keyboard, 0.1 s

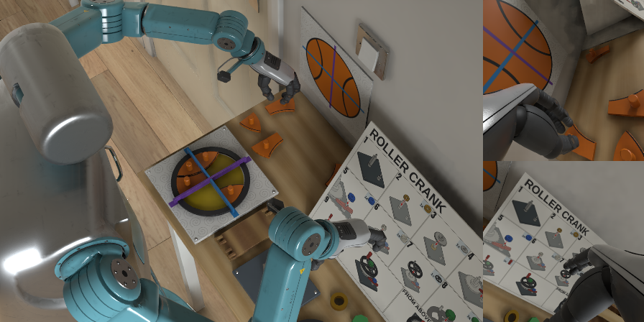R 126 1341 610, 0 100 0, 93 0 38, 96, tips 15 -12 123, 21 106 124, 4 106 125. L 15 1517 1088, -1 100 0, -98 -1 18, 14, tips 16 -32 124, 22 -61 125, 4 -62 125. Camera 1576, -4 86 52, 100 4 0

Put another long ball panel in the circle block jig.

L> d3 f4 w2 x1
